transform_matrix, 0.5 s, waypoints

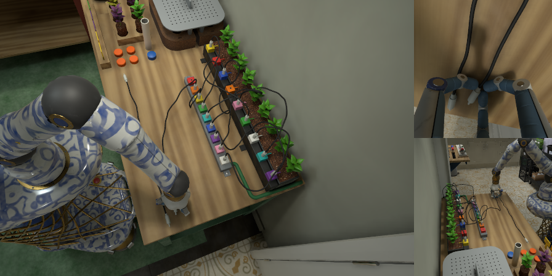R 423 -231 -1, 0 0 -100, 98 -20 0, 12, tips 0 -18 132, 8 5 132, -13 7 132. Base. Camera 379 -404 929, 23 36 -90, 93 -35 9
matrix: 0.198 0.980 -0.005 0.423 0.980 -0.198 -0.001 -0.231 -0.002 -0.005 -1.000 -0.001; gripper: 0.012; thumb: 0.000 -0.018 0.132; index: 0.008 0.005 0.132; middle: -0.013 0.007 0.132
base: 0.000 0.000 0.000

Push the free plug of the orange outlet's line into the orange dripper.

matrix: 0.198 0.980 -0.006 0.422 0.980 -0.198 0.000 -0.231 -0.001 -0.006 -1.000 -0.003; gripper: 0.008; index: 0.002 0.002 0.133; middle: -0.014 0.008 0.133
